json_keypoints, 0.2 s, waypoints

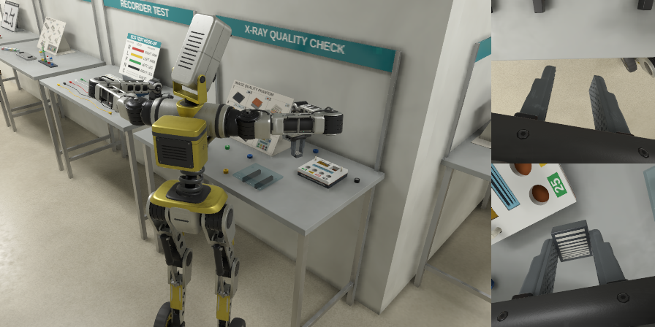R 373 -363 107, 0 1 -100, -73 68 1, 35. L 440 355 115, 0 0 -100, -69 -72 0, 38. Base. Camera -1293 -584 984, 84 23 -49, 27 -96 0
{"right": {"points": [373.4, -363.5, 227.4, 393.1, -381.2, 107.2, 352.9, -343.9, 107.7]}, "left": {"points": [440.0, 355.3, 234.8, 420.0, 334.1, 114.9, 459.9, 375.7, 114.7]}, "base": [0.0, 0.0, 0.000]}

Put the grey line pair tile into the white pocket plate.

{"right": {"points": [374.5, -385.6, 236.4, 378.7, -394.7, 116.4, 370.3, -376.4, 116.4]}, "left": {"points": [440.0, 355.2, 234.9, 420.0, 334.0, 115.0, 459.9, 375.6, 114.8]}, "base": [-0.2, 0.0, 0.000]}
